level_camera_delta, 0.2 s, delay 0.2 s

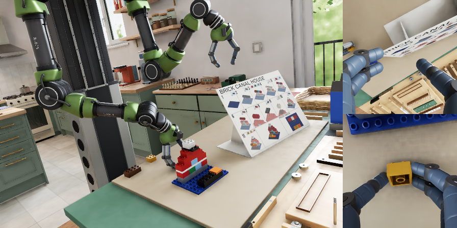R -45 435 900, 14 98 -17, -77 -1 -64, 29, tips 0 -23 146, 12 23 147, -12 24 147. L 208 92 1038, 0 100 0, 100 0 4, 46, tips 0 32 146, 12 -30 146, -12 -31 147. Base. Camera 467, -4 25 97, 99 17 0

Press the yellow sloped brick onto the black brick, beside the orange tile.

R500500500500500500483t500511496i500492497m500491497 L500500500t500500500i500500500m500500500 B500500500
